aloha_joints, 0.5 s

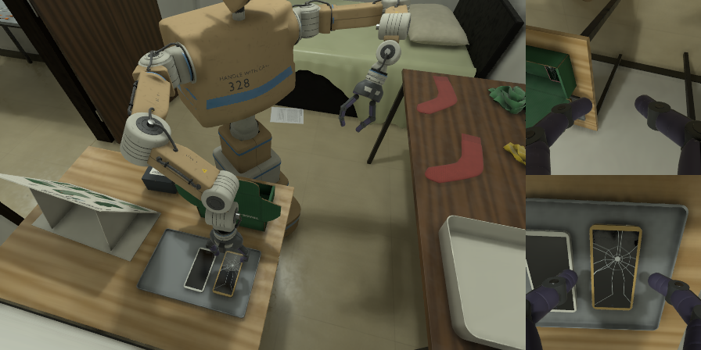R joints 98 32 -124 74 -63 10 93, 470 -355 80, 4 -5 -100, 76 65 -1, 67, tips 0 -42 146, 0 41 147. L joints 103 54 -86 116 -68 17 29, 391 193 264, 12 -49 -86, 68 68 -29, 40, tips 0 29 146, 0 -28 147. Torso joints 497. Base. Camera 788 -451 895, -50 35 -79, 58 82 0
[1.797, 0.934, -1.509, 2.020, -1.179, 0.304, 0.498, 0.32, 0.000, 0.029, 0.146, 0.000, -0.028, 0.147, 1.718, 0.561, -2.159, 1.293, -1.099, 0.171, 1.623, 0.53, 0.000, -0.042, 0.146, 0.000, 0.041, 0.147, 0.497, 0.000, 0.000, 0.000]

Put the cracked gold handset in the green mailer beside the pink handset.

[1.793, 0.934, -1.511, 2.020, -1.176, 0.302, 0.496, 0.32, 0.000, 0.029, 0.146, 0.000, -0.028, 0.147, 1.675, 0.544, -2.162, 1.254, -1.069, 0.162, 1.613, 0.53, 0.000, -0.042, 0.146, 0.000, 0.041, 0.147, 0.499, 0.000, 0.000, 0.000]
